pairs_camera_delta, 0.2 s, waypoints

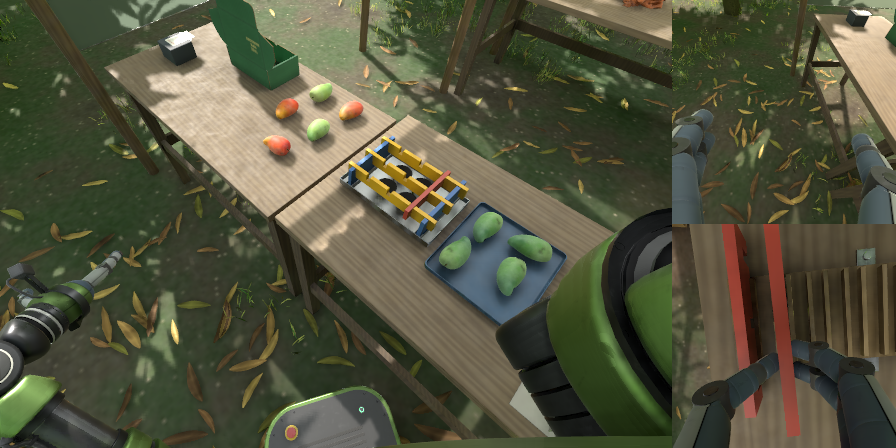R 884 179 766, 19 68 71, -70 60 -39, 6, tips 0 -10 144, 12 13 147, -12 13 146. L -490 100 608, -48 -24 84, 81 -49 32, 126, tips 0 75 145, 12 -74 147, -12 -74 147. Base. Head -16 57. Camera 808, 0 -55 -84

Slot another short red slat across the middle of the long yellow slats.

R: position x=-12 y=-43 z=-19 rotation rx=-1.6 ry=-1.1 rz=+0.2 grip=-6 thumb thumb_x=+0 thumb_y=+22 thumb_z=-12 index index_x=+0 index_y=-20 index_z=-9 middle middle_x=+0 middle_y=-19 middle_z=-9 | L: position x=+0 y=+0 z=+0 | base forward=+0 left=+0 turn_left=+0.0
